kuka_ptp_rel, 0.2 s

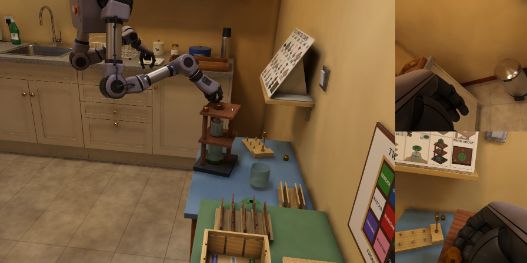R joints -15 16 122 -7 -68 71, 429 -360 306, 34 27 -90, 62 -79 0, 19, tips 12 29 122, 22 68 125, 5 58 120, -12 43 56, -28 40 51. L joints -20 3 139 0 -80 0, 346 284 320, 2 5 -100, -100 2 -2, 31, tips 15 -24 125, 23 -70 125, 5 -69 125, -11 -40 66, -27 -37 59. Torso joints 700. Base. Camera -352 -1622 792, 45 80 -40, 88 -47 5

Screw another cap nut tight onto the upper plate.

R: PTP_REL {A1 -0.85, A2 2.55, A3 2.47, A4 1.40, A5 -1.82, A6 1.54}
R: GRIP(28.0)
R: SET_thumb({thumb_x 1.8, thumb_y -5.8, thumb_z 1.8})
R: SET_index({index_x -0.2, index_y 1.3, index_z 0.0})
R: SET_middle({middle_x 0.0, middle_y 9.1, middle_z 4.2})
R: SET_ring({ring_x -0.1, ring_y -1.2, ring_z 5.3})
R: SET_little({little_x 0.2, little_y -1.3, little_z 4.2})
L: PTP_REL {A1 -0.02, A2 -0.16, A3 -0.01, A4 -0.07, A5 0.02, A6 -0.11}
L: GRIP(30.8)
